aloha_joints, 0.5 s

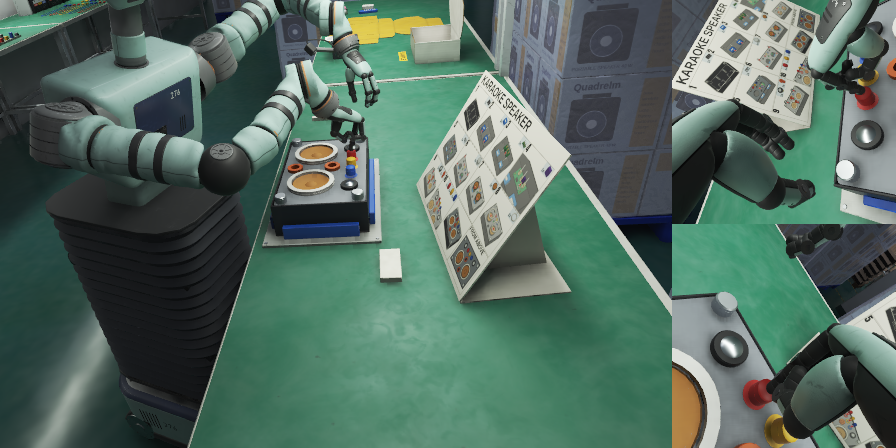R joints 90 10 -58 88 76 -96 79, 479 182 114, 0 1 -100, 77 64 0, 0, tips 18 37 68, 15 39 104, 5 37 62. L joints 105 107 -87 128 108 -57 37, 465 300 183, 0 0 -100, -91 42 1, 34, tips 13 -16 105, 17 -63 106, 3 -62 105. Torso joints 171. Base. Camera 918 -814 612, -38 75 -54, 92 39 -9
[1.827, 1.867, -1.511, 2.226, 1.886, -0.995, 0.652, 0.42, 0.013, -0.016, 0.105, 0.017, -0.063, 0.106, 0.003, -0.062, 0.105, 1.578, 0.180, -1.020, 1.534, 1.320, -1.676, 1.373, 0.00, 0.018, 0.037, 0.068, 0.015, 0.039, 0.104, 0.005, 0.037, 0.062, 0.171, 0.000, 0.000, 0.000]

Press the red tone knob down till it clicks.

[1.829, 1.865, -1.510, 2.222, 1.890, -0.998, 0.650, 0.42, 0.013, -0.015, 0.105, 0.017, -0.063, 0.106, 0.003, -0.062, 0.105, 1.586, 0.183, -1.017, 1.532, 1.336, -1.685, 1.374, 0.00, 0.018, 0.037, 0.068, 0.015, 0.040, 0.104, 0.006, 0.036, 0.062, 0.170, 0.000, 0.000, 0.000]
